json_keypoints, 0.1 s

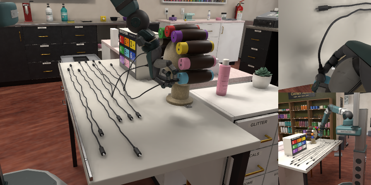R 644 -393 124, 63 -66 -40, -11 44 -89, 2, tips 22 33 108, 19 55 108, 7 45 62. Camera 254 -1035 370, 34 87 -36, 93 -36 2
{"arm": {"points": [568.0, -313.5, 172.8, 644.8, -397.9, 134.3, 642.4, -388.4, 114.7], "thumb": [22.4, 32.9, 107.8], "index": [18.7, 54.9, 107.8], "middle": [6.8, 44.7, 62.1]}}

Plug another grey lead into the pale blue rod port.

{"arm": {"points": [577.7, -317.7, 178.1, 653.2, -400.1, 133.3, 650.1, -391.0, 115.8], "thumb": [19.6, 55.9, 90.8], "index": [24.8, 31.1, 87.4], "middle": [6.8, 44.3, 62.4]}}
